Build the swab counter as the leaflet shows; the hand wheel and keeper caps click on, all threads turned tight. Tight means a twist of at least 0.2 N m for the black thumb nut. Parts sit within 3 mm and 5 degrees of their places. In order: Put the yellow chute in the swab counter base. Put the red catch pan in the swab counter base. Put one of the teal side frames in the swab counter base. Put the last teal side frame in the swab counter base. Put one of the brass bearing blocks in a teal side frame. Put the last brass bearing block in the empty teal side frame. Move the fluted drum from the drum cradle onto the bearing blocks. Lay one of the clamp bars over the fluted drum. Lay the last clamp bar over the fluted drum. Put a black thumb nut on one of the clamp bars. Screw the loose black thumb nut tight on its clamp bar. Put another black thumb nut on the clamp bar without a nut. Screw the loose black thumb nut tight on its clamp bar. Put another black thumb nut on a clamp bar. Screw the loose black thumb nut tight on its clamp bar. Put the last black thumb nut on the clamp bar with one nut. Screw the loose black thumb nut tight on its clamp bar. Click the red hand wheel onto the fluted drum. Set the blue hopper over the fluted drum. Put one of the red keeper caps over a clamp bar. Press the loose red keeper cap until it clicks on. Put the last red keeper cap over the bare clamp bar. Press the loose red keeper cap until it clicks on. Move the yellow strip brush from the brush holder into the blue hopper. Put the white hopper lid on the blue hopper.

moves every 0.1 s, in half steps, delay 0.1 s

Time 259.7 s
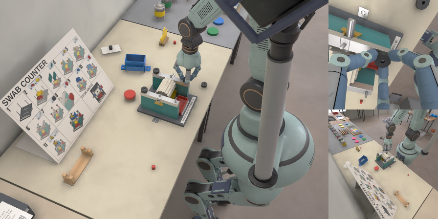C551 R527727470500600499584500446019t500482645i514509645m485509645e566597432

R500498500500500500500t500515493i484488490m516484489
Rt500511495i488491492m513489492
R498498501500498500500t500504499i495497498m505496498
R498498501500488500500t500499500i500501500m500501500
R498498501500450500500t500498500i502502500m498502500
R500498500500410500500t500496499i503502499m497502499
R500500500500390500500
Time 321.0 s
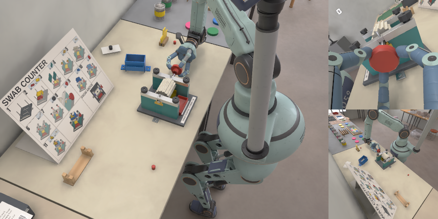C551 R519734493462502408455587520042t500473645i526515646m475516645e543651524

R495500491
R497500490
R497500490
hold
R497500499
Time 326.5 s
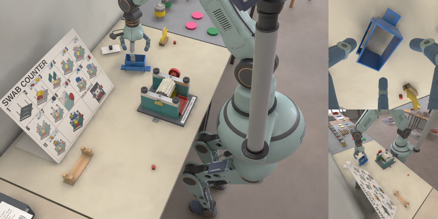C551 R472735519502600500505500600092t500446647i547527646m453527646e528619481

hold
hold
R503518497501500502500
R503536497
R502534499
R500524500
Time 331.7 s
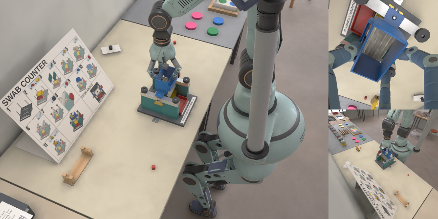C551 R504715465505600498408505538052t500456647i523518645m478518644e566596455

R500508500
R500508500
R500508500i497484496
hold
R500502500
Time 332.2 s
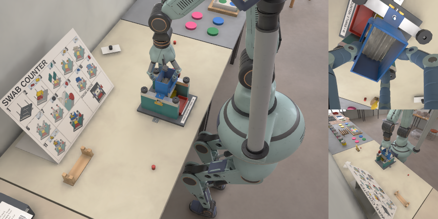C551 R504717465505600498408505538052t500456647i523518645m477518644e565597455

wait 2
Rt500515497i498491498m505493498
R500500500t500503500i500498500m501498500
R500498500t500498500i501501500m498501500
R500494500t500497500i503502500m496501500
R502474499t500493500i511505501m488505501
R502458499t500486499i524510501m476510501
R500468500t500490499i519507501m481507501
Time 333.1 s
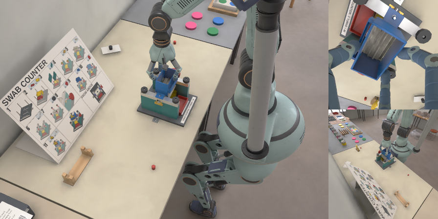C551 R504713465505600498408505538067t500449647i530521646m470521645e568596454

Rt500499500m488504501
Rt500505500
R500500500
R499498496t500506500i495496500m505496500
R486492477501496502500t500512500i489493500m510493500
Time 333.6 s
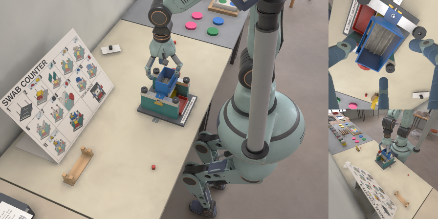C551 R504710465505600498408505538090t500446647i545527646m454527647e569596454

R474486454499492503500t500512500m510494500
R462492422497484505500t500512500i490494500m510494500
R459504400496476508500t500512500i490494500m510494500
R466526389497470509500t500512500i490494500m510494500
R479544389497468511500t500512500i490494500m511494500
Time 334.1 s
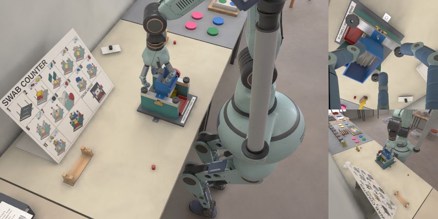C551 R495710446500600498403501524055t500465647i530517646m469518647e564597454

R493556393498466513500t500512500i490494500m511494500
R501562394498464513500t500503499i497498499m504498499
R505562393498464513500t500509497i489494496m511494496
R509562392497464511500t500503499i497499499m503498499
R513560393497466511500t500509498i491495497m510494496
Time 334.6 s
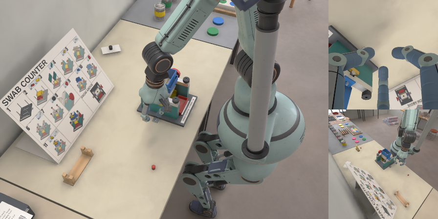C551 R494725417490599496401490492026t500479645i518510644m482510645e551600447

R515562392500466513500t500499502i502501503m498501502
R515564398499470511500t500503499i496497499m504497499
R512562414499476509500t500496502i504502503m495503503
R508558441500484506500
R506548467499490504500m496502502
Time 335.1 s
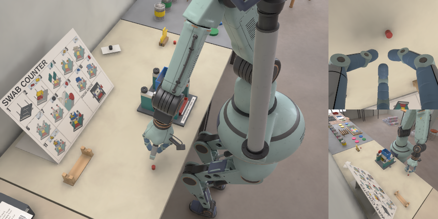C551 R497742391482598494408481466021t500481646i516509646m484509646e538608430

R502528487
Ri501500500
R501500502
hold
R500502500
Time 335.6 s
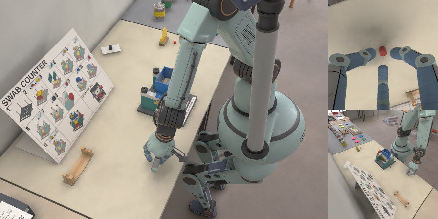C551 R498747388481598493409480463027t500479647i519510647m481510647e535610427

R501514502
R503526501
R503526501498498501500
R502520499
R501510502500500500500
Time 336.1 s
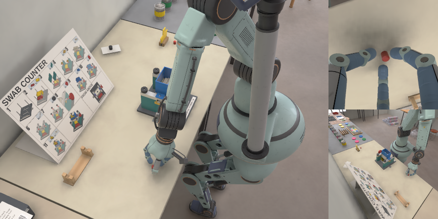C551 R498752388481598492410479463027t500479647i519510647m481510647e532613425

hold
hold
Rt500504501i495498500m505497500
Rt500508501
Rt500504501i495497500m505497500
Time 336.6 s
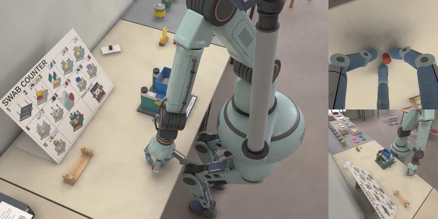C551 R499752389481598492409480463021t500483646i517510647m483509647e532613425

Rt500504500i495497499m505497499
R499502498t500500501i497498499m503499499
Rt500503498i495497497m505498497
Rt500507496i489495494m511495494
Rt500511494i484492491m516492491
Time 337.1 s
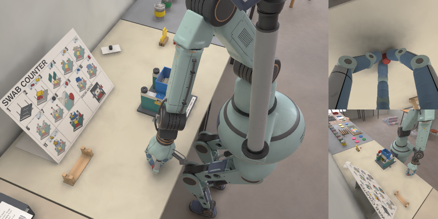C551 R498752388481598492409480463010t500490645i513506646m487506646e532613425

Ri484493491m516492491
Rm516493491
R499496503
R497480505499508498500
R501464515501520496500m516494491
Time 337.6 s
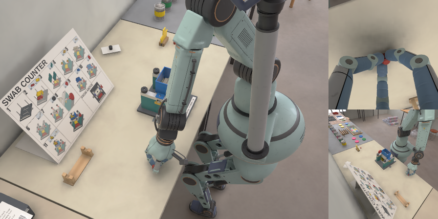C551 R498752389481598492409480463006t500493644i512505646m488505645e533612426

R502450539499546492500i484494491
R502444565500572487500
R503450579502588487500
R505460580505596488500
R508468577505598490500
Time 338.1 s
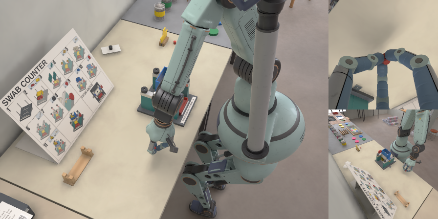C551 R499739404489599502403489522006t500493644i512505645m488505645e542604438

R508470577508600493500
R506472578513600496500
R504472578515598499500
R501472582518598503500
R499470582520596504500
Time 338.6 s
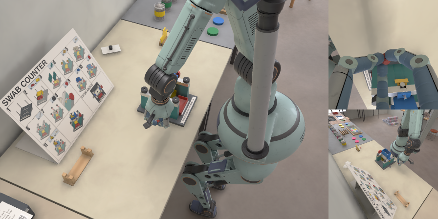C551 R501730425501599516459486590006t500493644i512505645m488505645e548601446

R498466585521592508500
R496466583522582510500
R496472571517564507500
R495482550513540506500
R497490528509520503500t500506497i483495491m517495491
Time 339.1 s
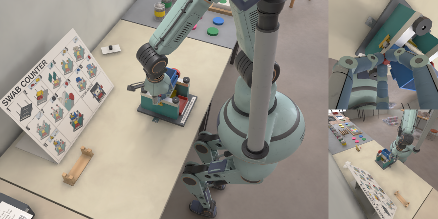C551 R501722446511596527531471590006t500493644i512505645m488505645e551600450

R499498511504506501500
hold
hold
hold
R499504498498498501500
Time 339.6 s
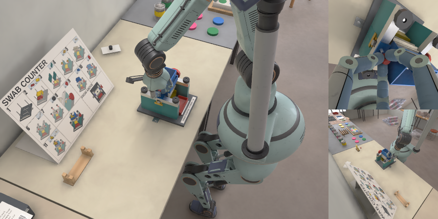C551 R501721449512595529537469588006t500493644i512505646m488505646e551600450

R497508499494498502500
R498510501
R498508501498500501500
R499506498
hold
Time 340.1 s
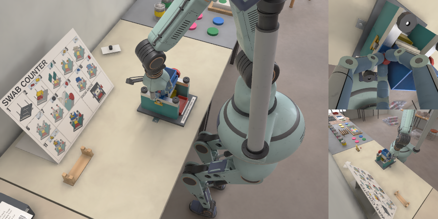C551 R500724448511596526536471589006t500493644i512505646m488505646e550600450

Rm517495491
R501502502i483496491
hold
hold
R498500501
R498502501
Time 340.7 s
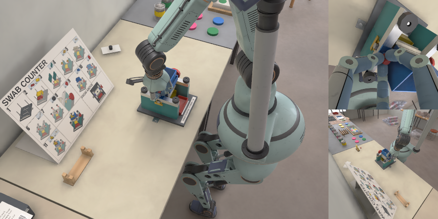C551 R500724449511596526536471589006t500493644i512505646m488505646e550600450

R500504500
R500506500
R499508498t500505497m518496491
R500508500
hold
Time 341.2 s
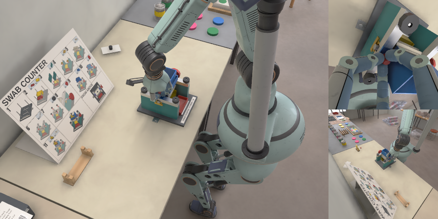C551 R500725449511596527536471589006t500493644i512506646m488506646e549601450

hold
hold
Rt500502499i491497496m509498496
R499500498t500499500i499500500m501500500
Rt500498500i502501500m498501500
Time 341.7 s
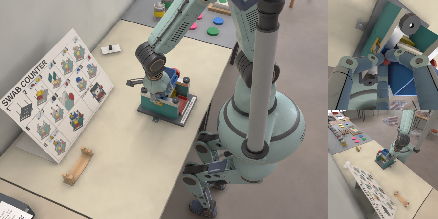C551 R500726449511596526536471589008t500493644i513506646m487506646e549601450

Rt500496500i503502500m497502500
Rt500496500i503502499m497502499
hold
Rt500495501i501501500m499501500
Rt500494502
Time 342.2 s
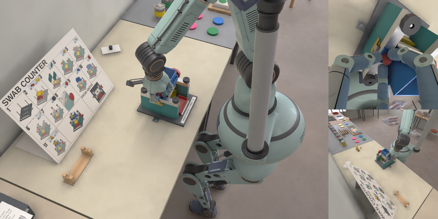C551 R500726448511596526536471589017t500487644i516508645m484508646e549601450

Rt500494502i500501501m500501501
Ri500501501
R499498498t500498501
hold
R497494499
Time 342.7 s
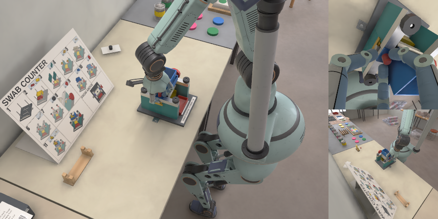C551 R500725448511596526536471589022t500481646i517509647m484509647e549601450

R497488499t500499500
R500482500
R503478503
R503482503
R501492502
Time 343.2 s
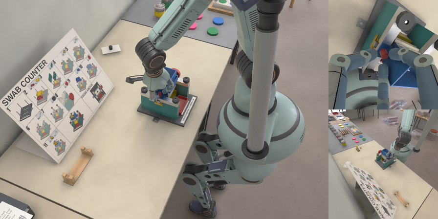C551 R500721448511596526536471589022t500480646i517509647m484509647e552600451

hold
hold
hold
Rt500504500i496498500m504498500
hold
Rt500504500i495498500m505497500
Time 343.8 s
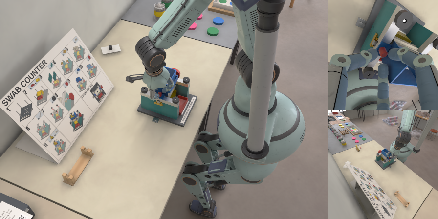C551 R500721449511596526536471589017t500483646i514508647m486508647e552600451

Rt500505500i495497500m505497500
Ri495497500m505497500
Rt500505500i495497500m505497500
Rt500505500i495497500m505497500
Rt500505500i495497500m505497500
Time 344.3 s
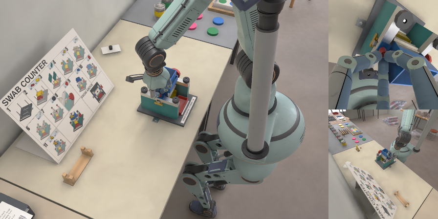C551 R500721449511596526536471589002t500490646i508504647m492504647e552600451

Rt500505500
Rt500501499i497498498m503498498
R501502502t500505498i493496496m508496496
R503510503i492496496
R503518501t500505498
R500522500m507496496
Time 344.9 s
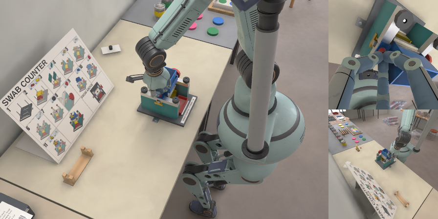C551 R501722449511596527536471589000t500492647i506504648m494504648e551600451

R500526500t500507497i490494494m510494494
R500534500t500506497
R501538502
hold
R501526502
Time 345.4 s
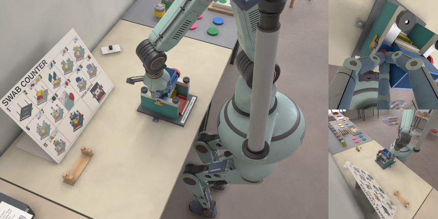C551 R501723449511596528536470588000t500495646i507506647m493506647e550600450

R501510502
R501502502
R501502502
hold
hold
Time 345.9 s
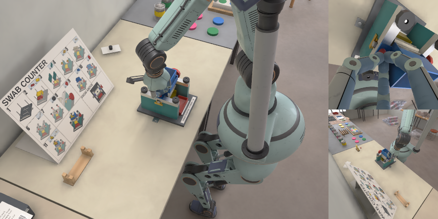C551 R501723449511596527536471589000t500494646i507504648m493504648e551600451

R500480500
R500456500t500503498i493495496m507495496
R500444500t500498499i500499498m500499498
R500446500t500496500i504502499m496502499
R500468500t500496500
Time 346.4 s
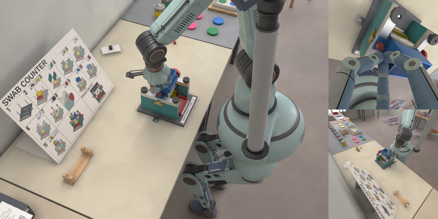C551 R501713449511596526536471589000t500491646i507504647m493504647e559598452

R500490500i503502500m497502500
hold
hold
R502488518500496500500t500494500i505503500m495503500
R505478542500492500500t500491500i508505500m492505500
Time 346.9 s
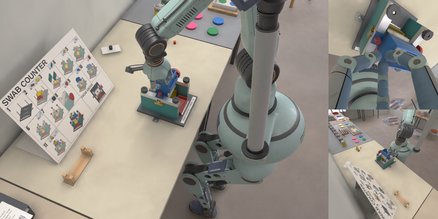C551 R501709450511596527535471589010t500487647i511506647m489506647e561597453

R511478574497486499500t500492500
R515484598496480499500
R516492613496476499500
R517502616497472499500
R518514614497470499500
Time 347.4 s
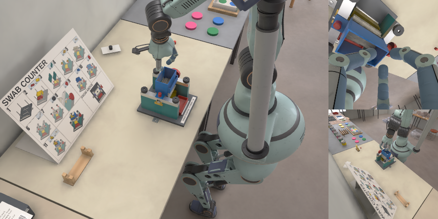C551 R504706476507597524517475595026t500479647i518510647m482510647e570595454

R519522616498470501500
R519532611498468501500
R521542611498466501500
R521550605500466500500
R521556605500466500500
